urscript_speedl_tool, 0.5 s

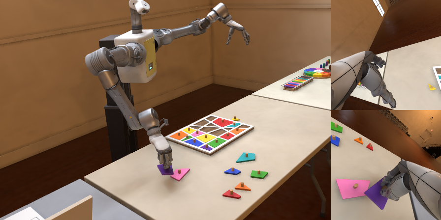R -53 803 1408, 0 100 0, 47 0 -88, 6, tips 16 38 134, 26 60 136, 7 60 135, -11 45 67. L 431 415 2219, 0 100 0, -97 0 24, 104, tips 9 10 133, 25 -112 135, 7 -113 135, -11 -113 131. Base. Camera 892, -2 35 93, 100 7 0

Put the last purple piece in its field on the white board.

speedl(in_tool([0.207, -0.104, -0.001, 0.00, 0.00, -0.85]), a=5) # right
rq_move(255) # right
set_thumb([0.000, 0.000, 0.000]) # right
set_index([0.000, 0.000, 0.000]) # right
set_middle([0.000, 0.000, 0.000]) # right
set_ring([0.000, 0.000, 0.000]) # right
speedl(in_tool([0.000, 0.000, 0.000, 0.00, 0.00, 0.00]), a=5) # left
rq_move(0) # left
set_thumb([0.000, 0.000, 0.000]) # left
set_index([0.000, 0.000, 0.000]) # left
set_middle([0.000, 0.000, 0.000]) # left
set_ring([0.000, 0.000, 0.000]) # left
set_base([0.000, 0.000, 0.000])
